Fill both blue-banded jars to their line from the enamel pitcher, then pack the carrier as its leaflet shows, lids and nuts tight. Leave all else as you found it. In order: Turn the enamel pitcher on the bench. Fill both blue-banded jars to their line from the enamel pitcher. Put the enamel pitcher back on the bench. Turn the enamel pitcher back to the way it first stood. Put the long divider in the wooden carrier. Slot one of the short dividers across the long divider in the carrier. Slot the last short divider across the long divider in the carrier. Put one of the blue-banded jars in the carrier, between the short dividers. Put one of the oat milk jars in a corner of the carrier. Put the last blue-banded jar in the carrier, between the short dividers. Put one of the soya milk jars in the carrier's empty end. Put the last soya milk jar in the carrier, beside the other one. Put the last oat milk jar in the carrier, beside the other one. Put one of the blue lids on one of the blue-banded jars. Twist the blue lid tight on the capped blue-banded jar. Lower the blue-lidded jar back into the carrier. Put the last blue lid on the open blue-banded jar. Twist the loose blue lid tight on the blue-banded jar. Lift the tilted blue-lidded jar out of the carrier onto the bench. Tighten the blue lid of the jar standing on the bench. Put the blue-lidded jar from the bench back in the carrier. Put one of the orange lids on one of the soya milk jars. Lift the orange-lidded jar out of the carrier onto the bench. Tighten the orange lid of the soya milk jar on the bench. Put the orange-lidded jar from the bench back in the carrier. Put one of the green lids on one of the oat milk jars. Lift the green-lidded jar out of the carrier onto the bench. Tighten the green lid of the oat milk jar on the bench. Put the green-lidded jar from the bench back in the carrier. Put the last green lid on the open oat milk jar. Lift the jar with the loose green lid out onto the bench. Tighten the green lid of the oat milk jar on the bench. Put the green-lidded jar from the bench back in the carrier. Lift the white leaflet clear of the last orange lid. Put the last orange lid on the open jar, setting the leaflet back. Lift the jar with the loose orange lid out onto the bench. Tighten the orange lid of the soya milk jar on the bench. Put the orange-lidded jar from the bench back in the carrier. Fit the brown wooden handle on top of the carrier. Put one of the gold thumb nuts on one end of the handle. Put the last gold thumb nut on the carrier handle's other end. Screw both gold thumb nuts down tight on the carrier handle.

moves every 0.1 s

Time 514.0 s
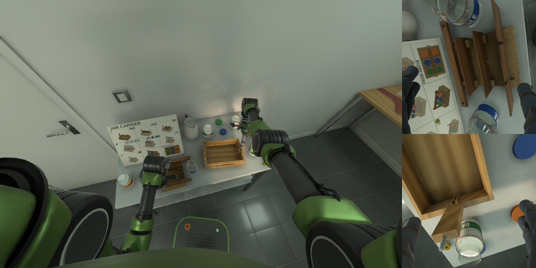C555 R566699383500600500510500600126t500425646i512574647m488574647e562613319 L454699323505588548491548413126t500575645i512426647m488426647e445653226 E506555

R500499498 L500499499
R499498502502505500500 L501500494500505500500
R497496507505513500500 L503500487500513500500
R496492515511523500500 L506500477500525500500
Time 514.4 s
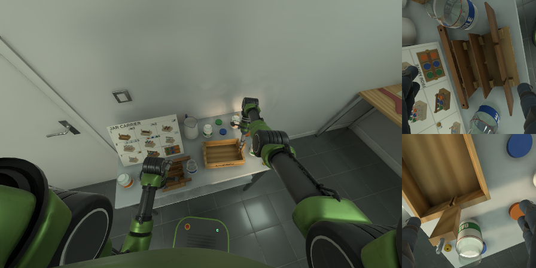C555 R565699384500600503518497598126t500425646i512574647m488574647e563613319 L455699320509588547484548414126t500575645i512426647m488426647e445652224 E506555

R495485519517531501500 L509499468500535500500
R496476517521534503500 L510499463500540500500
R498466510523532505500 L510499463500540500500
R499457504524529506500 L509499465500538500500
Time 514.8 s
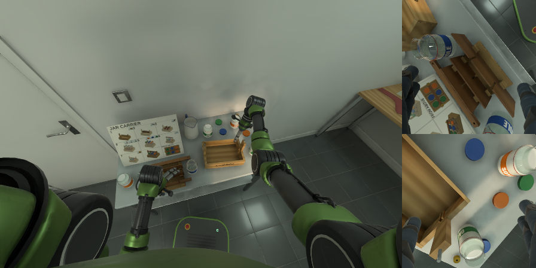C555 R564690391503597526554477581126t500425646i512574647m488574647e563628307 L459699309529588539448548430126t500575645i512426647m488426647e444649215 E506555

R500444497525526508500 L509500465500539500500
R500433490526524510500 L509500463500542500500
R502423484526521512500 L509500460500544500500
R503419480526519512500 L508499459500545500500
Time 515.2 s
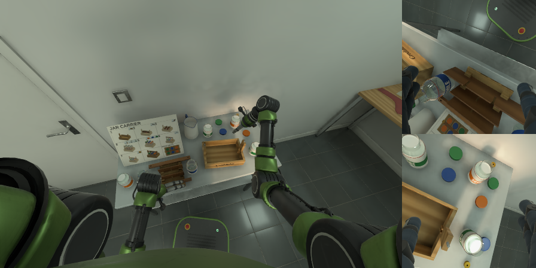C555 R564667389503585553577464553126t500425646i512574647m488574647e564642290 L462699296544588520420548463126t500575645i512426647m488426647e442645207 E506555

R503419480525517512500 L507500464500539500500
R503422480524515511500 L505500472500531500500
R503435484520512510500 L503500483500519500500
R503451488516508507500
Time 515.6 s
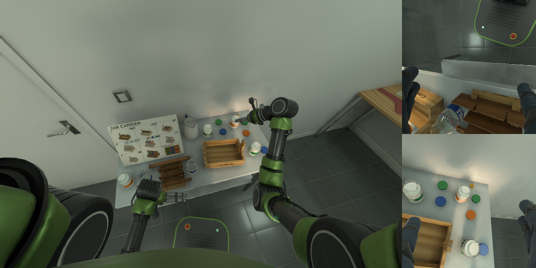C555 R565642383504569573588464529126t500425646i512574647m488574647e565647280 L464699287548588504413548493126t500575645i512426647m488426647e439641202 E506555

R502471494509505504500
R501486497505502502500
hold
R500499499
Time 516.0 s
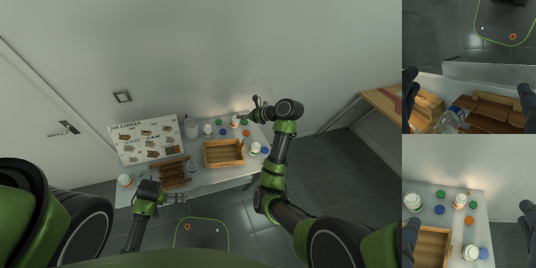C555 R566637382505564576590464524126t500425646i512574647m488574647e565648278 L464699287548588503412548493126t500575645i512426647m488426647e439641201 E506555

hold
hold
hold
L500499499
R500499498 L500499498
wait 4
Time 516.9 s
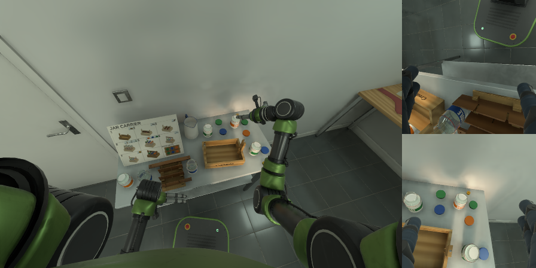C555 R566637382505564577590464524126t500425646i512574647m488574647e565648278 L464699287548588503412548493126t500575645i512426647m488426647e439641201 E506555

B501500508
B504501523
B508502541
B510503556
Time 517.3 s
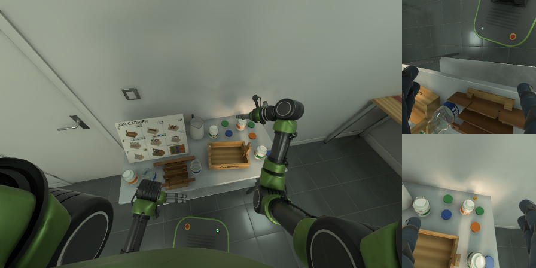C555 R566636383505564577590464524126t500425646i512574647m488574647e566648277 L464699287548588504412548493126t500575645i512426647m488426647e438641202 E506555

B512503566
B512503570
B512503568
B511503560
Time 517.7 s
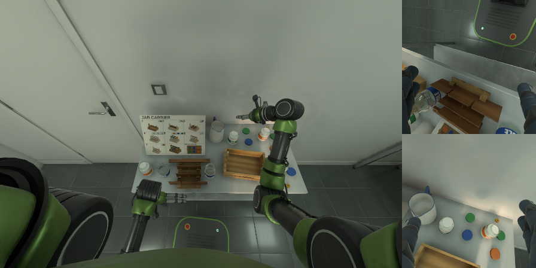C555 R566637382505564576590464524126t500425646i512574647m488574647e566648275 L464699286548588503413548493126t500575645i512426647m488426647e438641201 E506555

B509502547
B505501531
B502500514
hold
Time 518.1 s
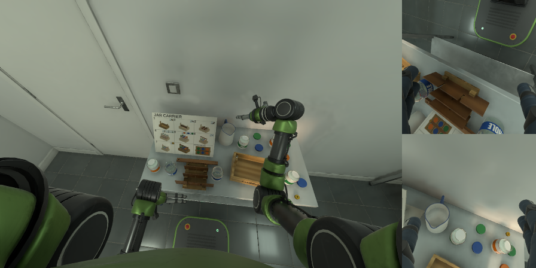C555 R566637382505564576590464524126t500425646i512574647m488574647e565648277 L464699286548588503413548493126t500575645i512426647m488426647e439641200 E506555

hold
hold
hold
hold
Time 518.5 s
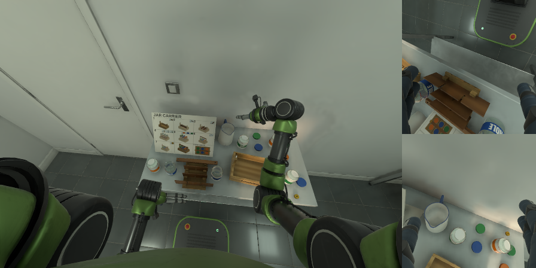C555 R566637382505564576590464524126t500425646i512574647m488574647e565648278 L464699287548588503412548493126t500575645i512426647m488426647e439641201 E506555

hold
hold
hold
R500500498 L500500499
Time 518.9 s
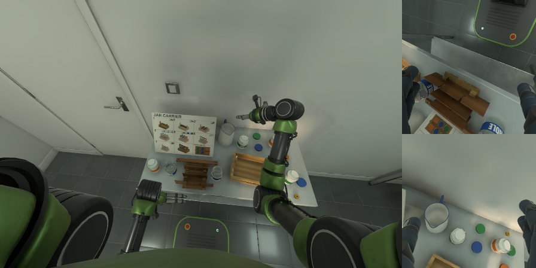C555 R566637382505564577590464524126t500425646i512574647m488574647e565648278 L464699287548588503413548493126t500575645i512426647m488426647e439641201 E506555

R500503499e500503500 L500503499e500504501
R500509499e500509501 L500509499e500510501
R500516499e500517501 L500516499e500517500
R500522499e500523500 L500523499e500523500
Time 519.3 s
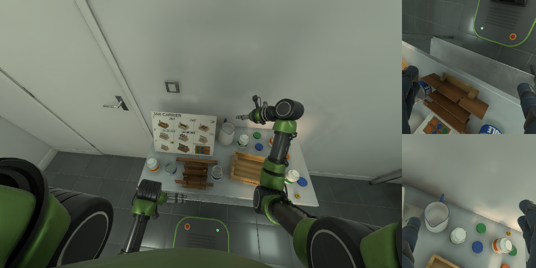C555 R566637382505564576590464524126t500425646i512574647m488574647e565647278 L464699287548588503412548493126t500575645i512426647m488426647e439640201 E506555

R500528499e500526498 L500529499e500526500
R500531499e499528497 L500531499e500527500
R500531498e499528497 L500531499e500527500
R500528499e500527499 L500528499e500527500
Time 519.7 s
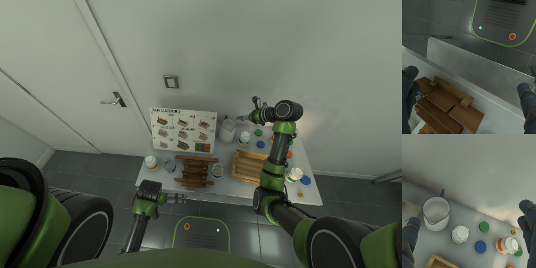C555 R566638382505564576590464524126t500425646i512574647m488574647e565647277 L464701287548588503413548493126t500575645i512426647m488426647e439640201 E506555

R500526499e500526500 L500527499e500527500
R499525499e500526500 L500526499e500526500
R499524499e500526501 L499525499e500526500
R499524499e500526501 L499525499e501526500
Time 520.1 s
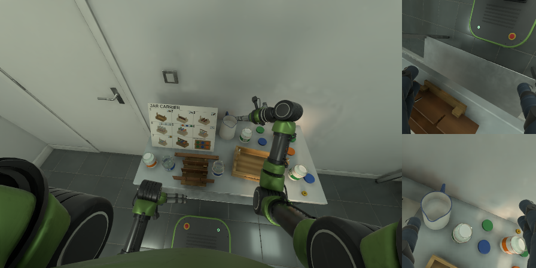C555 R566638382505564576590464524126t500425646i512574647m488574647e565647277 L464701287548588503413548493126t500575645i512426647m488426647e439640201 E506555

R500524499e500526501 L499525499e500526500
R500525499e500526500 L500525499e500526500
R500525499e500526500 L500524499e500526501
R500525499e500526500 L500525499e500526501
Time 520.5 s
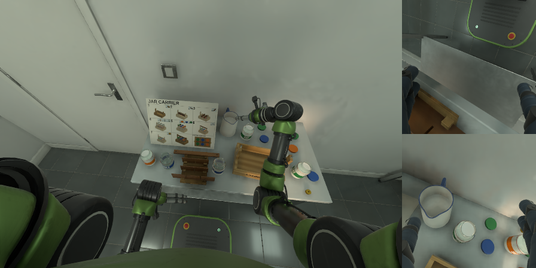C555 R566638382505564577590464524126t500425646i512574647m488574647e565647277 L464700287548588503413548493126t500575645i512426647m488426647e439640201 E506555

R500525499e500526500 L500526499e500526501
R500524499e500526500 L500525499e500526501
R500524498e500526501 L500524499e500526500
R500521498e501525503 L500521499e500527500
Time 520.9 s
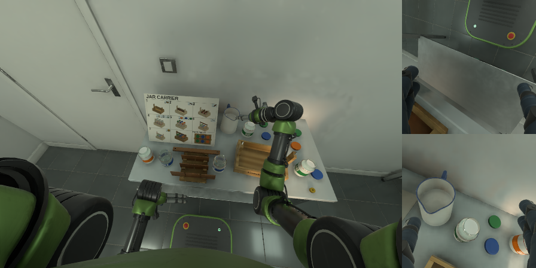C555 R566638382505564576590464524126t500425646i512574647m488574647e565647277 L464700287548588503413548493126t500575645i512426647m488426647e439640201 E506555

R500515499e501521504 L500516499e500522500
R500508499
hold
hold
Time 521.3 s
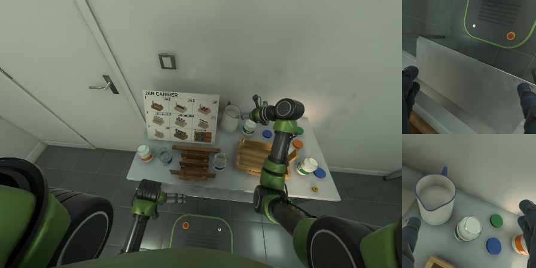C555 R566637382505564577590464524126t500425646i512574647m488574647e565648278 L464698287548588503412548493126t500575645i512426647m488426647e439641201 E506555

hold
hold
hold
R495503506494502502500t500501500i500499500m500499500
R490508513487505505500
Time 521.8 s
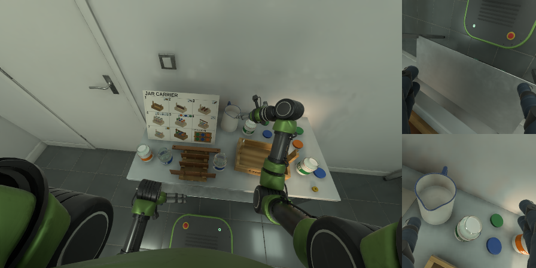C555 R566637383505565576590465524126t500425646i512573647m488573647e565648278 L464699287548588503412548493126t500575645i512426647m488426647e439641201 E506555

R483514524478508508500
R478519531471511510500
R474521535466512510500
R473520535464513509500
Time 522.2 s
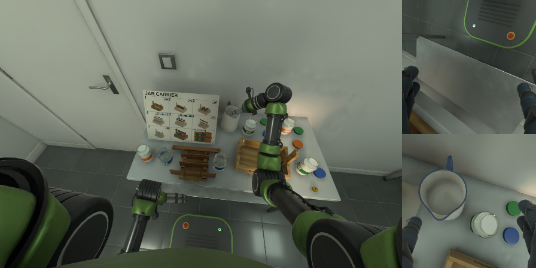C555 R559644392504586552596482522126t500426646i512573647m488573647e564639295 L464699287548588503412548493126t500575645i512426647m488426647e439641201 E506555

R473518532464513507500
R474515529466512506500
R478511524471510505500
R483507518478508504500 L500500499
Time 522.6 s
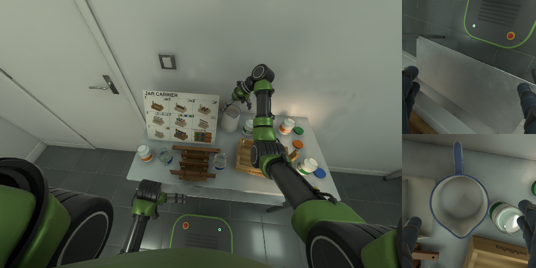C555 R550650402502599512599497512126t500426646i512573647m488573647e562620314 L464699286548588503412548493126t500575645i512426647m488426647e439641200 E506555

R490504510487505502500
R496501503494503501500
R499500500
hold
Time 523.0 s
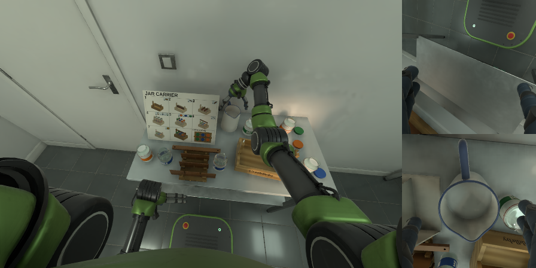C555 R548651404500600500600500507126t500426646i512573647m488573647e561611320 L464699286548588503413548493126t500575645i512426647m488426647e439641200 E506555

hold
R500507499
R501516500500499500500t500503500i500497500m500497500
R501523500t500507503i500494502m500494502
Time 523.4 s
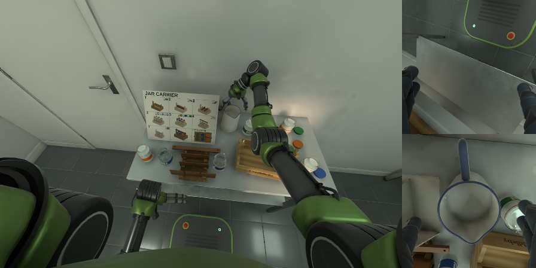C555 R548653404500600500600500507126t500427646i512572647m488572647e561612320 L464699286548588503413548493126t500575645i512426647m488426647e439641200 E506555

R501524500t500502500i500498500m500498500
R500522499t500508502i500494502m500494502
R500519498501500500500t500498498i500501499m500501499
R500513498t500505501i500496501m500496501
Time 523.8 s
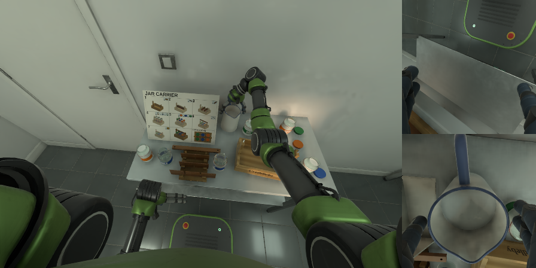C555 R548661404500600500600500508116t500433647i512567648m488567648e561612320 L464699286548588503413548493126t500575645i512426647m488426647e439641200 E506555

Rt500496498i500503498m500503498
Ri500503499m500503499
Rt500500499i500500499m500500499
Rt500511499i500489499m500489499
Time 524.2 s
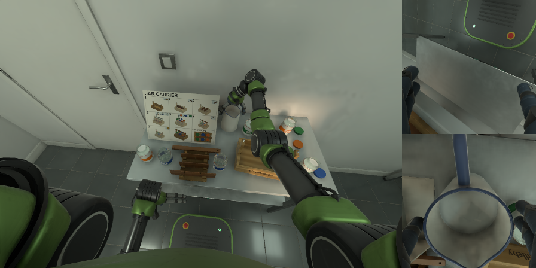C555 R548663404500600500600500508121t500431646i512569647m488569647e561613319 L464699286548588503413548493126t500575645i512426647m488426647e439641200 E506555

hold
Rt500511500i500489500m500489500
Rt500512500i500488500m500488500
Rt500512500i500488500m500488500
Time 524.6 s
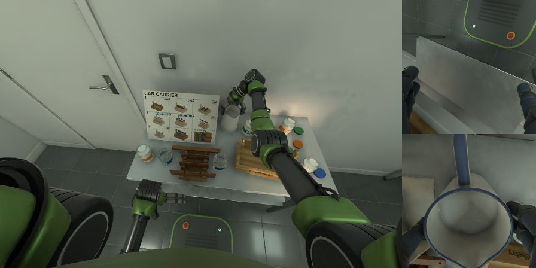C555 R548663404500600500600500508093t500444645i512554647m488554647e561613319 L464699286548588503413548493126t500575645i512426647m488426647e439641200 E506555

Rt500501500i500496500m500496500
Rt500514501i500491501m500491501
Rt500529499i500480500m500480500
Rt500542494i500471498m500471498
Rt500540494m500471498
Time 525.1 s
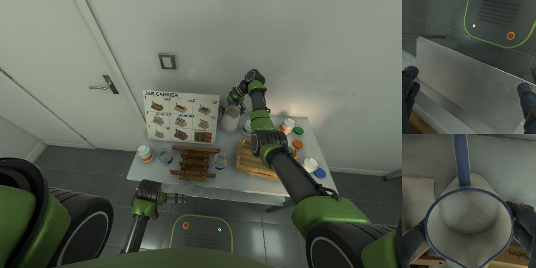C555 R548663404500600500600500508088t500447645i512551647m488552647e561613319 L464699286548588503413548493126t500575645i512426647m488426647e439641200 E506555

Rt500541493i500469497m500468497
hold
hold
R501489499
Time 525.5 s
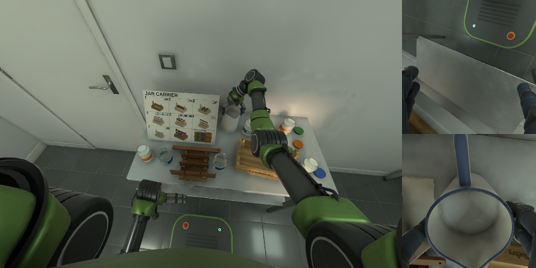C555 R548663404500600500600500508088t500447645i512552647m488552647e561613319 L464699286548588503413548493126t500575645i512426647m488426647e439641200 E506555

R501481499500502500500
R501478499500512497500
R500480499500523494500
R499484497500533492500
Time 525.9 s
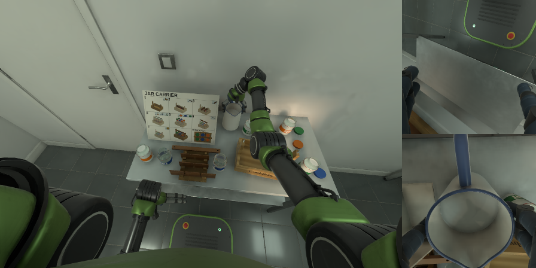C555 R548658404504600499600496492088t500447645i512552647m488552647e560615317 L464699286548588503412548493126t500575645i512426647m488426647e438641200 E506555

R498488495499539493500
R497490495499543495500
R497493495499544497500
R495494495501544500500
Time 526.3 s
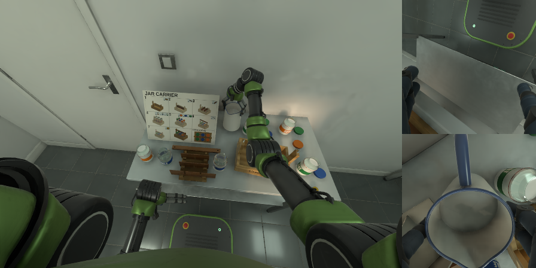C555 R548656403509599494583489445087t500447645i512552647m488552647e558621313 L464699286548588503413548493126t500575645i512426647m488426647e439641200 E506555

R493493495503543502500
R493493495506541504500
R494494495508536505500
R495502495506525504500
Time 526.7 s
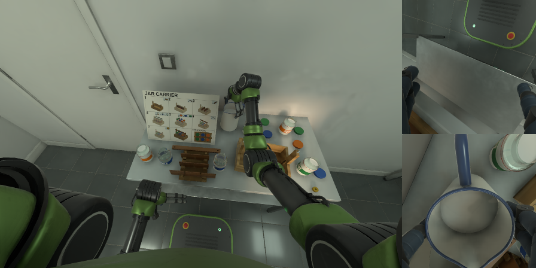C555 R545656402501600498549498413087t500447645i512552647m488552647e556628307 L464699286548588503413548493126t500575645i512426647m488426647e439641200 E506555

R497510497504513502500
R499510498501505500500
hold
hold
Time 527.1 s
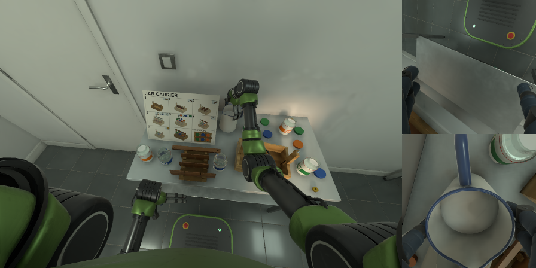C555 R545660401500600500542500409087t500447645i512552647m488552647e555631303 L464699286548588503412548493126t500575645i512426647m488426647e439641200 E506555

hold
hold
hold
R500500498
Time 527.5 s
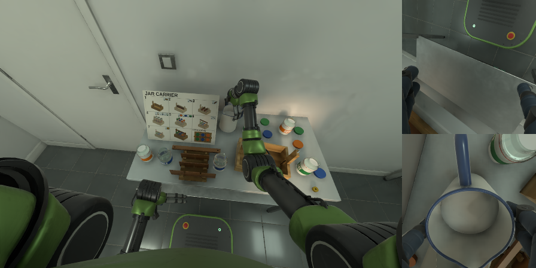C555 R545660401501600500542499409087t500447645i512552647m488552647e555631303 L464699286548588503413548493126t500575645i512426647m488426647e439641200 E506555

R500504498
R500507498
R500510498t500530497i500476499m500475499
Rt500510500i500492500m500492500
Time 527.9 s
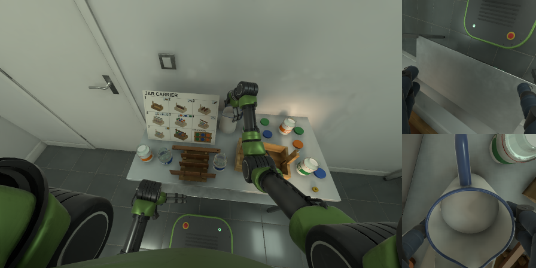C555 R545663401500600500542500409088t500447645i512552647m488553647e555632303 L464699286548588503413548493126t500575645i512426647m488426647e439641200 E506555

Rt500499500i500501500m500501500
R500501498t500498500i500502500m500502500
R500501498500500501500t500498500i500503500m500503500
Rt500497500i500504500m500504500
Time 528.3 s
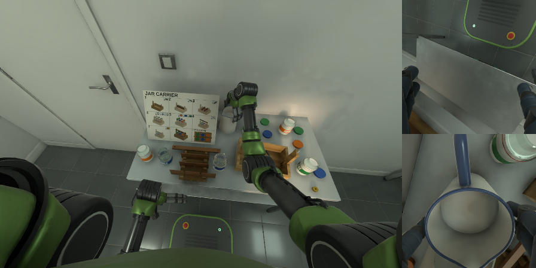C555 R545663402500600500542500409094t500444645i512555647m488555647e555632303 L464699287548588503413548493126t500575645i512426647m488426647e439641200 E506555

Rt500488500i500512500m500512500
Rt500483500i500514500m500514500
Rt500488500i500511500
hold
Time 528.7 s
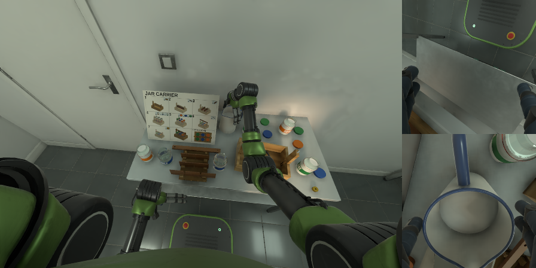C555 R545664401500600500542500409124t500428645i512569647m488569647e555633303 L464699287548588503413548493126t500575645i512426647m488426647e439641201 E506555

R500497499
R500487499
R500475499t500501501
R500466499
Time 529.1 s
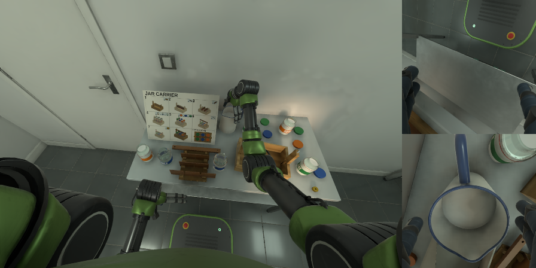C555 R545659401500600500542500409124t500428645i512570647m488570647e555632303 L464699287548588503413548493126t500575645i512426647m488426647e439641200 E506555

R500465499t500501500
R500475499
R500487499
hold
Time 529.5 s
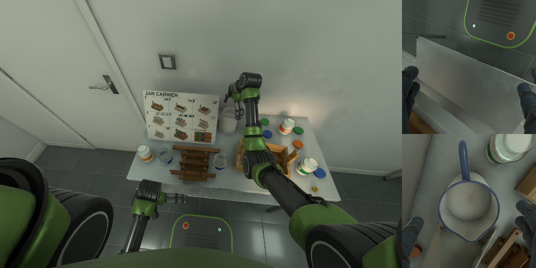C555 R545651401500600500542500409123t500429645i512570647m488570647e555630306 L464699287548588503413548493126t500575645i512426647m488426647e439641201 E506555

hold
hold
R502499496503493500500t500496500i500504500m500504500
R503499493506486500500
R505500489510475500500
